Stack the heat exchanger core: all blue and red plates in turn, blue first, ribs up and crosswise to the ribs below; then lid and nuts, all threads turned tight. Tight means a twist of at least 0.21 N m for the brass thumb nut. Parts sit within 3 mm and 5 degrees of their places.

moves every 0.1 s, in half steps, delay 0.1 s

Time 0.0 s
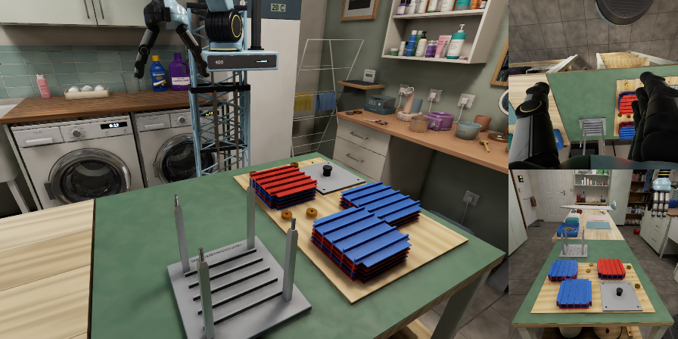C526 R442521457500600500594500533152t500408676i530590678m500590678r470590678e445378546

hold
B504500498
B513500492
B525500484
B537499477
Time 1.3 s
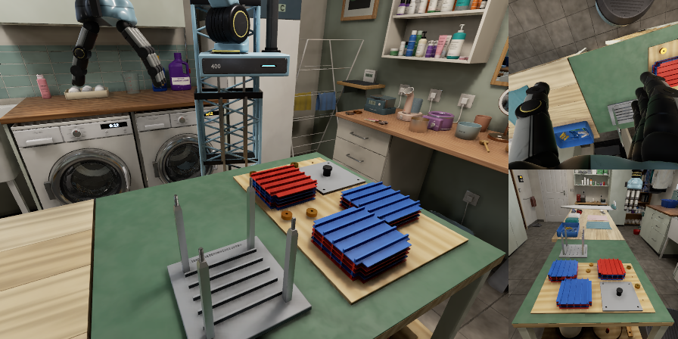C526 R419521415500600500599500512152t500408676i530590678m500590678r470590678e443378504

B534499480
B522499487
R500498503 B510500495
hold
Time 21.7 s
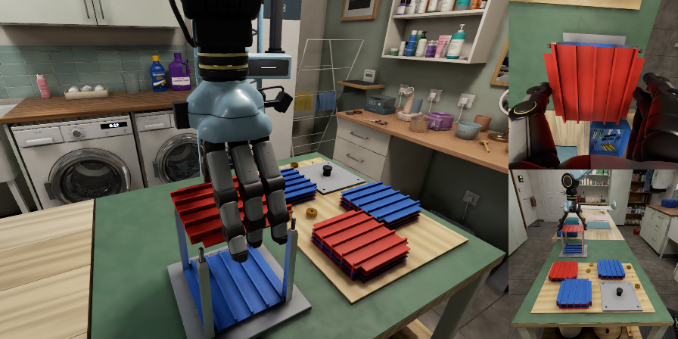C526 R492556336500600500545500411144t500414676i530594676m500582678r470603674e477423431

R502544501
R500558500
R500574500e494544475
R500582500
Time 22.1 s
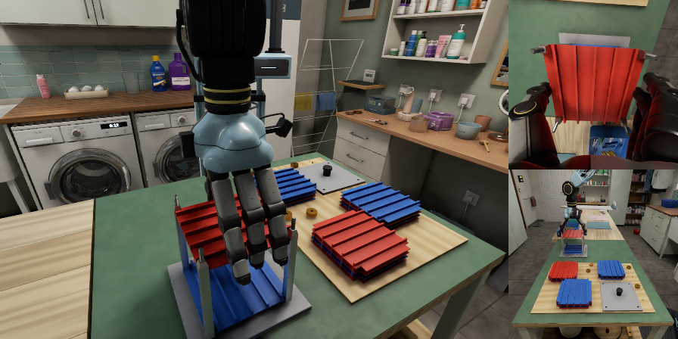C526 R492566336500600500545500411144t500414676i530594676m500582678r470603674e478428428

R499584502
R500582503
R500574500
R500556500
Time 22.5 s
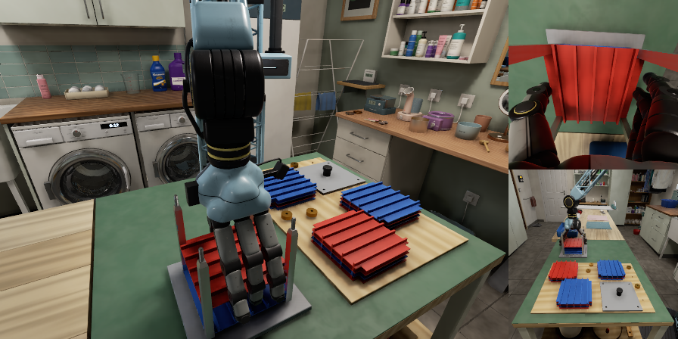C526 R492585336500600500545500411144t500414676i530594676m500582678r470603674e477440422

R500536500
R500518500
R500506500
hold
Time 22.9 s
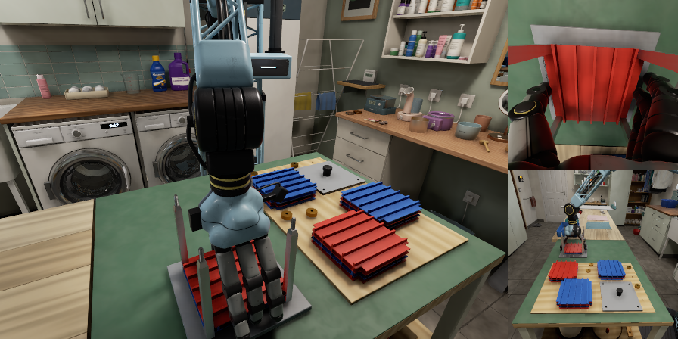C526 R492594336500600500545500411144t500414676i530594676m500582678r470603674e478446420

hold
Rt500506502m500491502r500503498
R500500500t500501500m500500501r500501500
R500498500t500499500m500501500
R500494500
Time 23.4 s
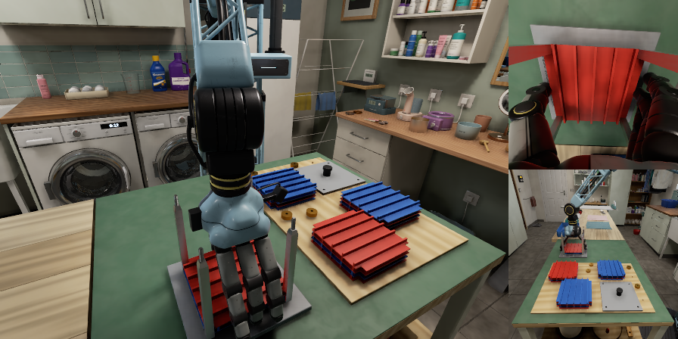C526 R492594336500600500545500411147t500414676i530594676m500584678r470602674e478446420

R500474500t500499500m500500501r500501500
R500448500t500499500i500502499m500501500
R499414502t500495500i500509496m500505500r500506496
R499388502i500519490m500505499r500508494
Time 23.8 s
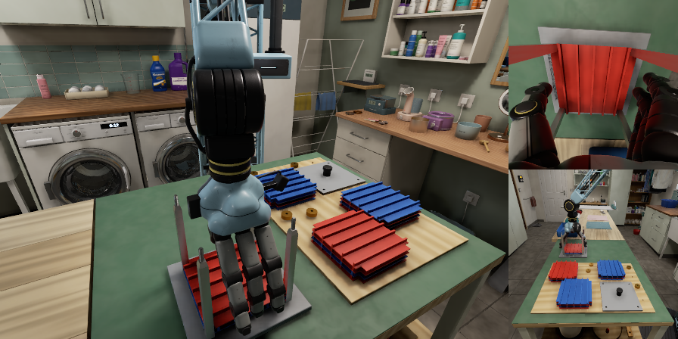C526 R492586336500600499545499411150t500412676i530595675m500585679r470603673e478442421

R500370500i500518490m500504500r500515489
R502366504i500515490r500513491
R509372522i500512491r500511492
R518388549i500510492r500512490
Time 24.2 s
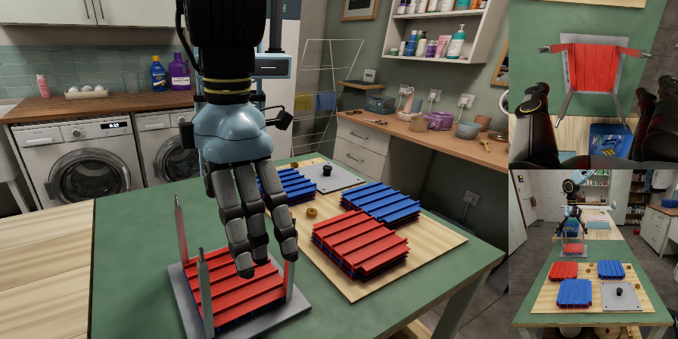C526 R492558337500600499545499411152t500408676i530616664m500591678r470614666e477425430

R531424586r500509492
R542458614i500504497
R546486625
R547498628
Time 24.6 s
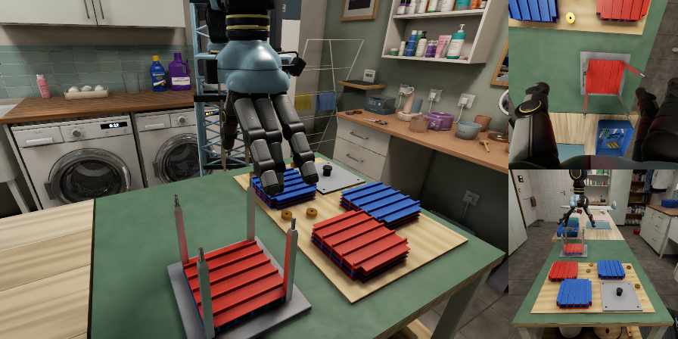C526 R500544356500600499545499411152t500408676i530625657m500590678r470624658e479405444

R545508629
R545514629
R547522628
R545532624
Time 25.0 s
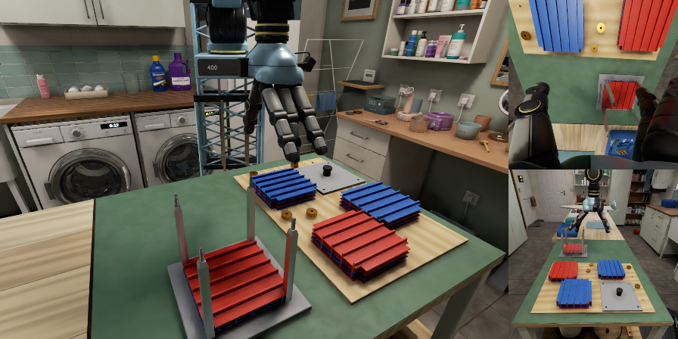C526 R510546384500600499545499411152t500408676i530625657m500590678r470625657e485392457

R542548617
R541564608
R536584595
R528598576
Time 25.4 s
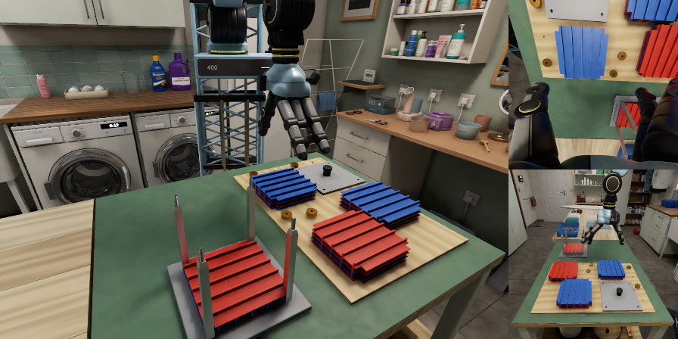C526 R519558409500600499545499411152t500408676i530625657m500590678r470625657e493389463

R517600550
R511590528
R505568514
R501544506498500499500
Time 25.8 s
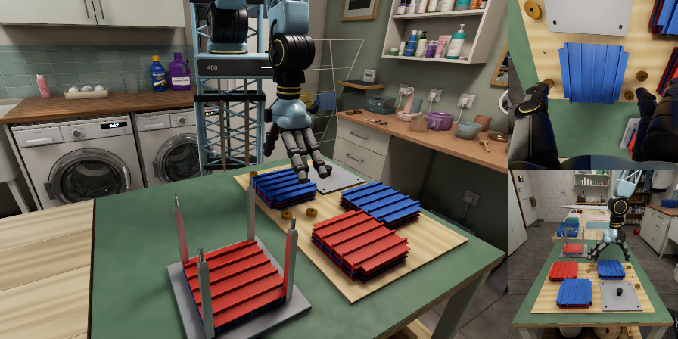C526 R523577418500600500545500411152t500408676i530625657m500590678r470625657e503399454

R499520502
R498506499
R500502500
hold
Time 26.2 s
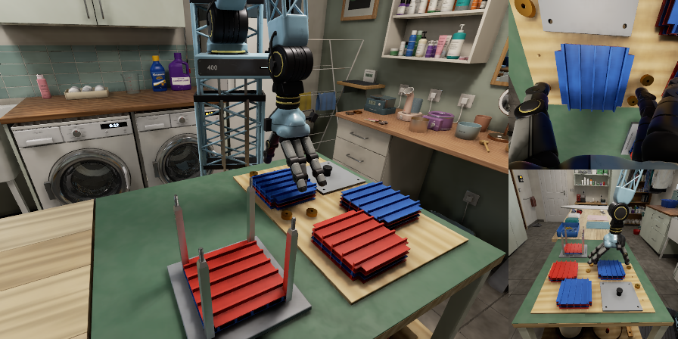C526 R523583419501600499545499411152t500408676i530625657m500590678r470625657e506404450

hold
hold
R498512499
R498526499
R500532500
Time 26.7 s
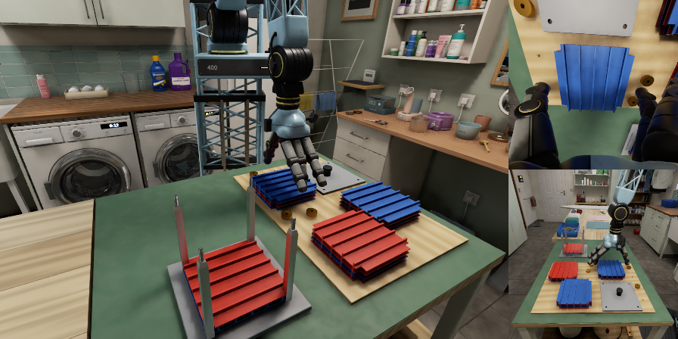C526 R523584419501600499545499411152t500408676i530625657m500590678r470625657e506405449

R500530500
R500526500
R500520500
R499512502
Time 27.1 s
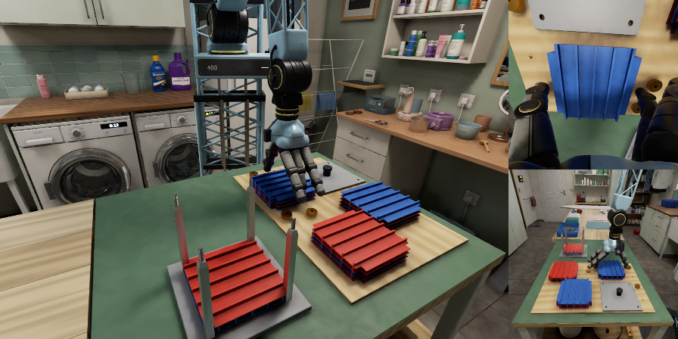C526 R523591419501600499545499411152t500408676i530625657m500590678r470625657e508410445

hold
hold
hold
Rt500502500m500499500
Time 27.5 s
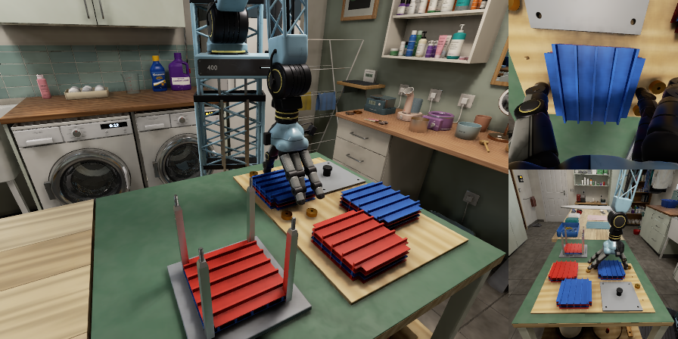C526 R523592419501600499545499411152t500408676i530625657m500590678r470625657e509411445

R500502500t500505500m500495500
R500500500t500505500
Rt500504500
Rt500504500m500497500
Rt500499500m500496500
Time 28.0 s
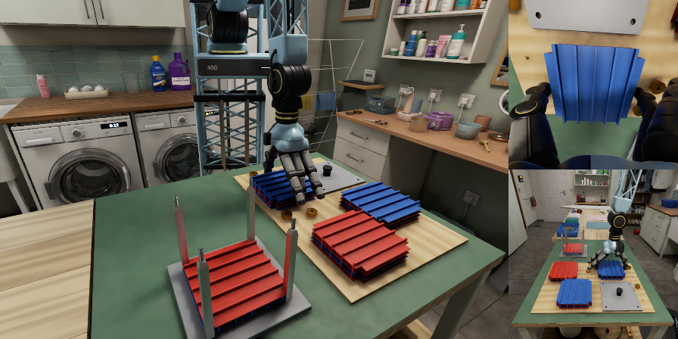C526 R523592419501600499545499411149t500413676i530625657m500585678r470625657e509411445

Rt500502501i500499501m500494502r500499501
R500498500t500508503i500495504m500487504r500493506
R500494500t500514504i500491507m500482505
R500488500i500492506r500492506
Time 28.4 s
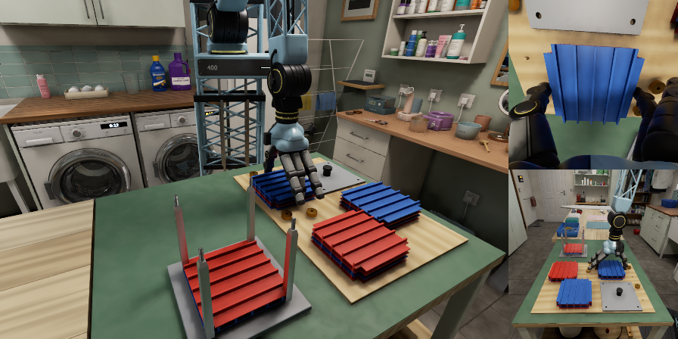C526 R523592419501600499545499411146t500414676i530621660m500583679r470621660e509411445

R500470500t500513503i500492506m500482503r500492506
R500448500i500492505r500492506
R500414500i500492505m500481504r500492505
R496386495500504500500i500492505r500492505
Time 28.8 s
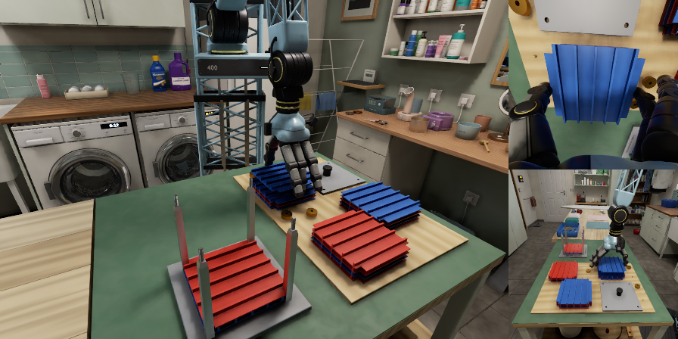C526 R523584419501600499545499411144t500415677i530611667m500583679r470612667e507406449

R488376479502524501500i500492505r500492505
R481380458502546501500i500492505r500492505
R475398431503566500500i500491504r500492504
R466420409503578500500
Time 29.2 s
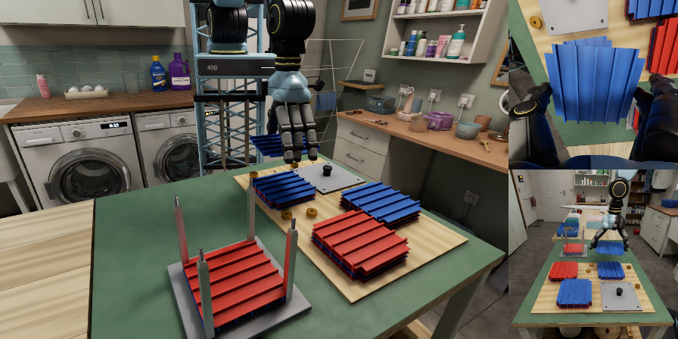C526 R521561414500600499529499404144t500415677i530603673m500583679r470603673e499389465

R458446393502582501500i500495502r500496502
R455464384502582501500r500496501
R453480380500582500500
R451490378499582502500
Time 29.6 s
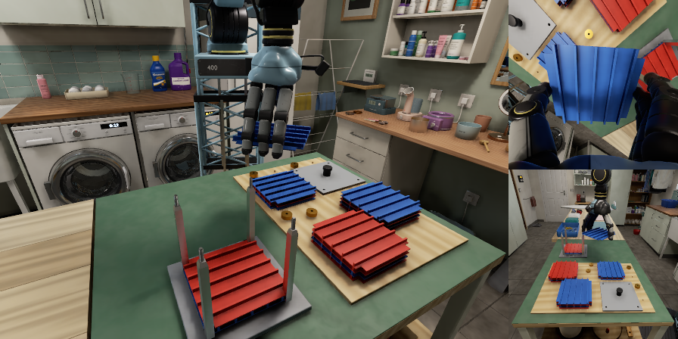C526 R511547389500600500461500408144t500415676i530595676m500583679r470595676e498389465

R450496380499580502500
R451498378499576502500
R450502377497558500500
R450506377497536500500
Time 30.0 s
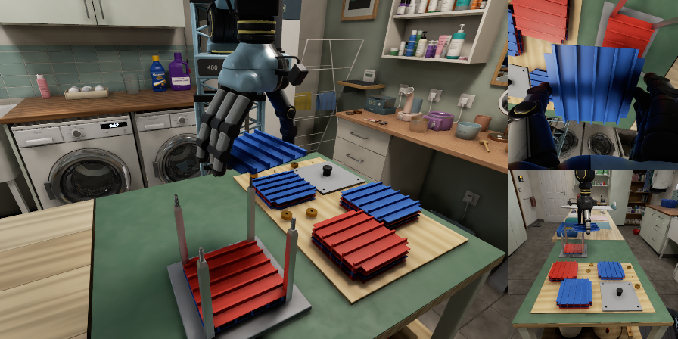C526 R500545363500600501417501445144t500415676i530595676m500583679r470594676e501400452

R453512392497516500500
R463518412
R477524445
R489526472
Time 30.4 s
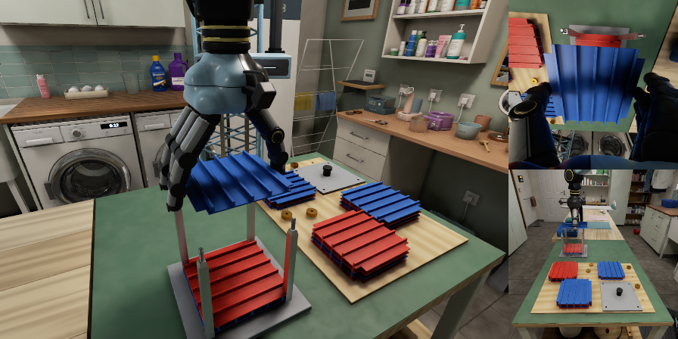C526 R491549341500600501411500455144t500415676i530595676m500583679r470594676e499415439

R497518490
R500508500
hold
hold
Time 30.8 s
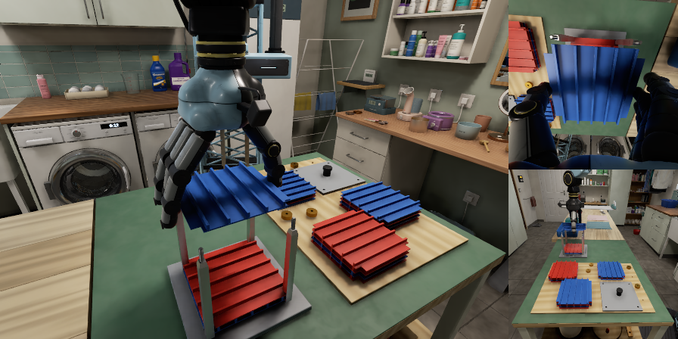C526 R490552339500600500411500454144t500415676i530595676m500583679r470594676e498419435

hold
hold
R504510488
R508524479500502500500
R508536483
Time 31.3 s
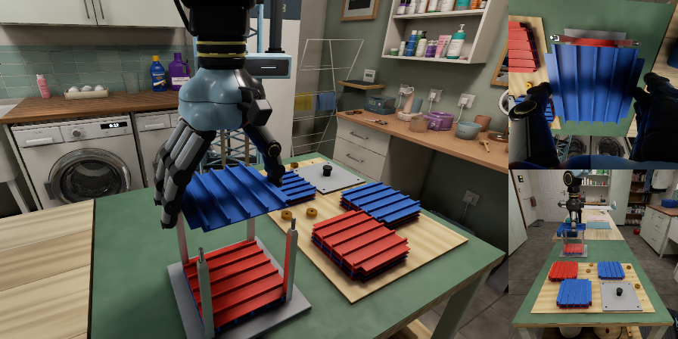C526 R491553338500600500411500454144t500415676i530595676m500583679r470594676e498420435

R503542492
R501548498
R500558500
R500576500
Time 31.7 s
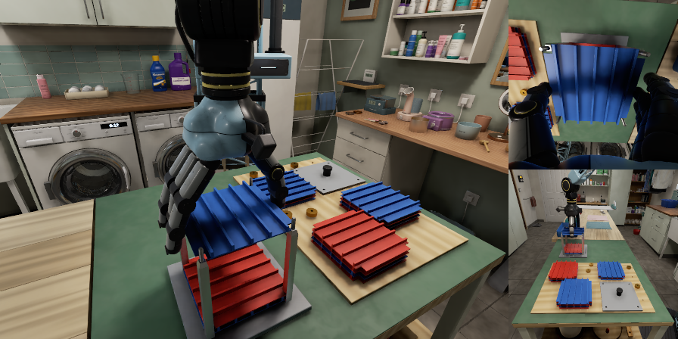C526 R492562336500600500411500455144t500415676i530595676m500583679r470594676e498427431

R499590502
R499594502
R500588500
R502568501
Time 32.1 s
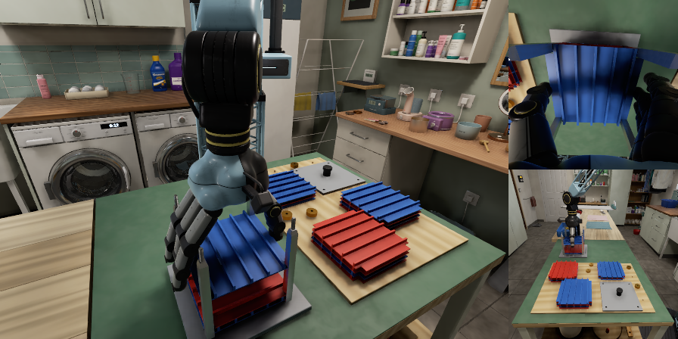C526 R492580336500600500411500455144t500415676i530595676m500583679r470594676e498438425

R502546501
R499522502
R499508502
hold
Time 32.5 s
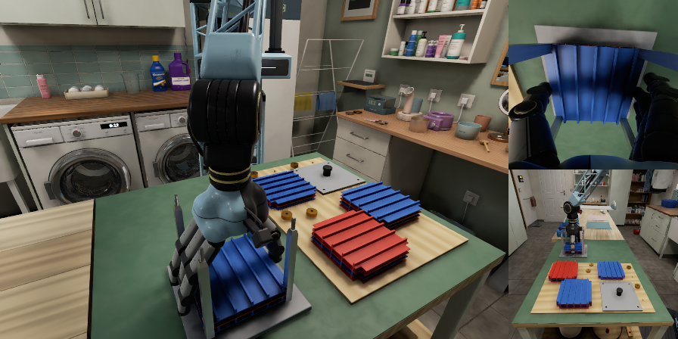C526 R492591336500600500411500455144t500415676i530595676m500582679r470594676e498445422

hold
hold
Rt500506502m500491502
R500500500t500499500m500500501
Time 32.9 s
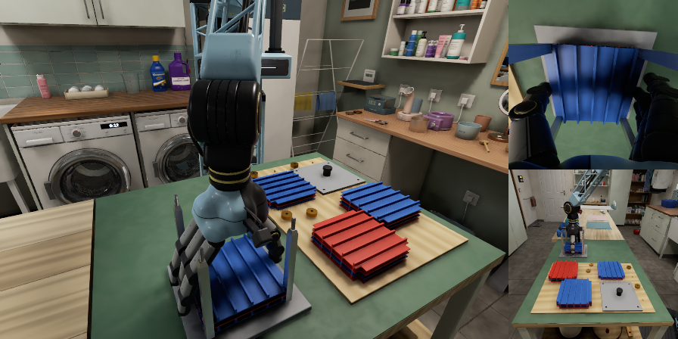C526 R492591336500600500411500455145t500415676i530595676m500583679r470594676e498445422

R498498499m500501500
R498492499
R499474502t500500501m500501500
R499452502t500499500i500502499r500502499
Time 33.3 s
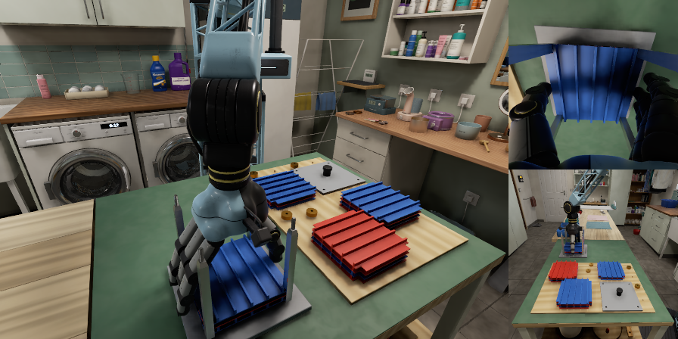C526 R492591336500600500411500455148t500413676i530595676m500584679r470594676e498445422

R500418500t500496500i500507497m500504500r500507497
R501392498t500495500i500515492m500504500r500515492
R502374501i500517490m500504500r500522488
R505370504503496500500i500516490
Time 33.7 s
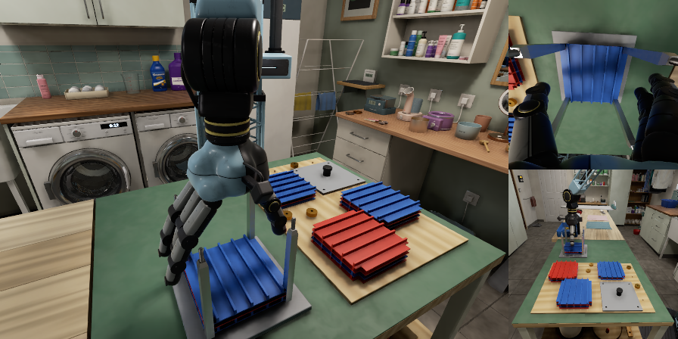C526 R492571336500600499411500455152t500408676i530605671m500589679r470605671e498434427

R524376508503486500500i500513491m500501500r500513490
R548394516502470501500i500511492r500507494
R582430531502444501500i500507494
R610466543500422500500r500503497
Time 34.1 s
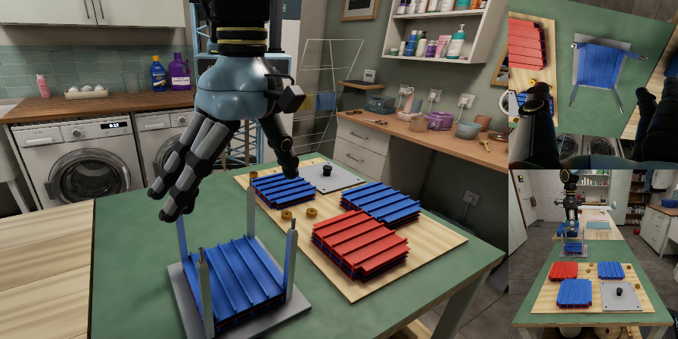C526 R497549338500600499416500445152t500407676i530620661m500591679r470619662e499418436

R624494545500412500500r500505496
R622508547502410501500i500501499
R621522546503408500500
R619534545501410498500r500504496
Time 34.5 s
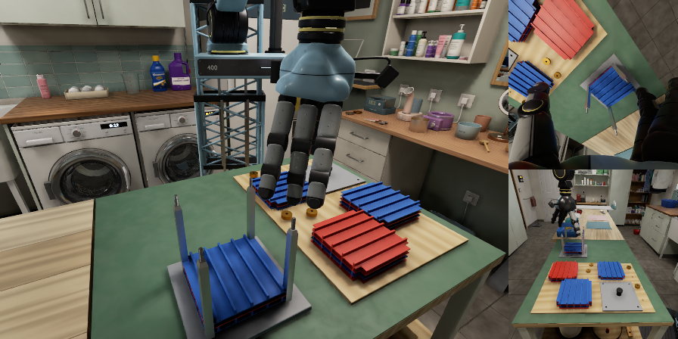C526 R525546349499600499473499404152t500408676i530624657m500591679r470622660e505412443

R612552544501412498500
R602568541500418500500r500503497
R583588533498440499500r500505496
R565602524500464497500
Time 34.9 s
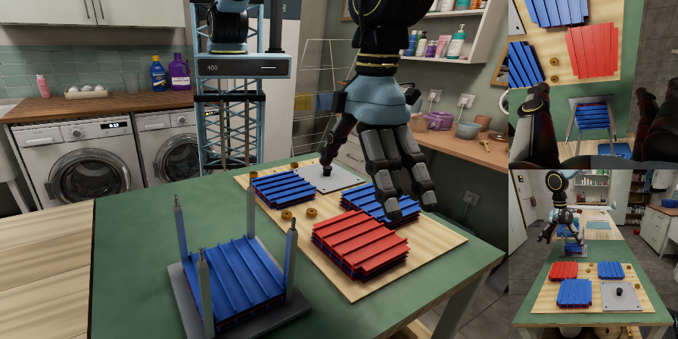C526 R549558357500600499537499407152t500408676i530624657m500591679r470622660e511416441

R541600516r500502498
R521588508498498499500
R506564505498500499500
R502542501
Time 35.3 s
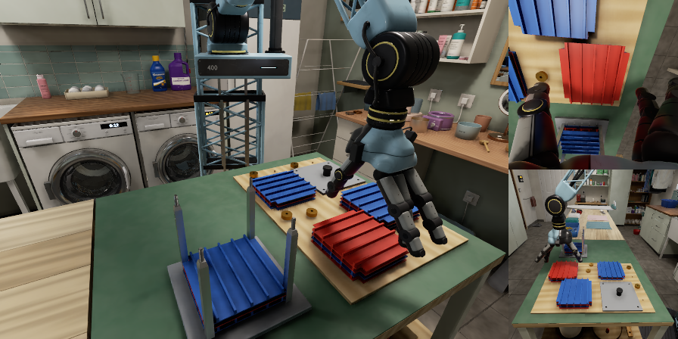C526 R557579361500600499547500412152t500408676i530624657m500591679r470625657e517429435

R498520499
R498508499
hold
hold
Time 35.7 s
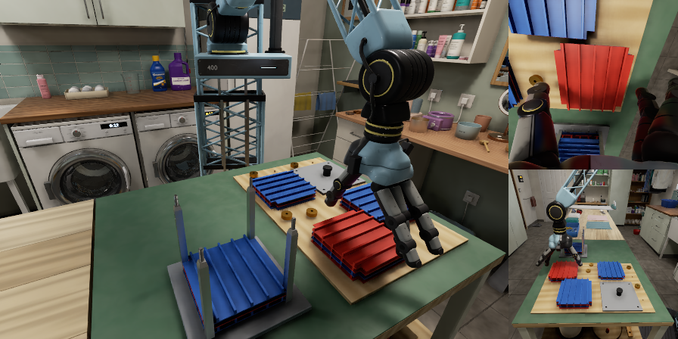C526 R557583361501600499547499412152t500408676i530624657m500591679r470625657e518432434

hold
R500512503
R500526503
R499534502
R500530500500502500500
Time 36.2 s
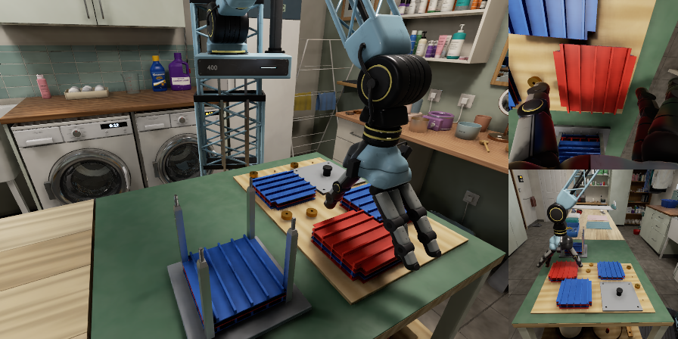C526 R557586361501600499547499412152t500408676i530624657m500591679r470625657e518434433

R500526500
R500520500
R500512500
hold
